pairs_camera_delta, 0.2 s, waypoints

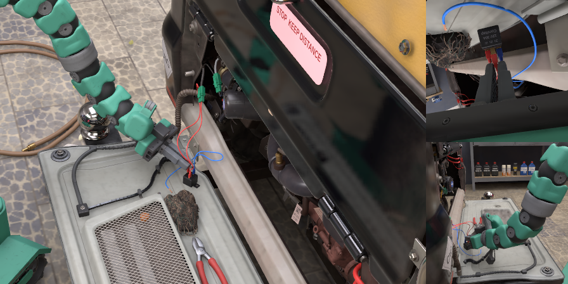R -67 53 1776, 78 61 -12, 51 -53 68, 5. Camera 1242, 6 -77 -63

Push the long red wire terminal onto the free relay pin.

position x=+0 y=+5 z=+3 rotation rx=+0.2 ry=-0.2 rz=+0.2 grip=-5
